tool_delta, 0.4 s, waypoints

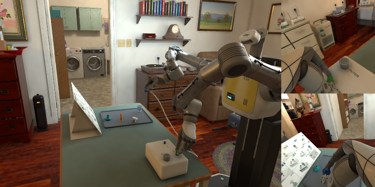R 46 385 1302, -69 65 -34, -44 0 90, 7, tips 16 34 134, 17 64 135, 7 48 68, -11 46 60. L 189 549 818, -33 94 -1, -6 -1 100, 7, tips 16 -33 134, 17 -64 135, 7 -48 68, -11 -47 61. Base. Camera 658, 1 31 95, 100 -2 0

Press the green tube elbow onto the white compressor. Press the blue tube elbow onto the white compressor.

R500500499500502500493t504538482i507465482m500500500r500499501 L500500500500500500511t499506501i499491500m500501507r500503509 B500501500
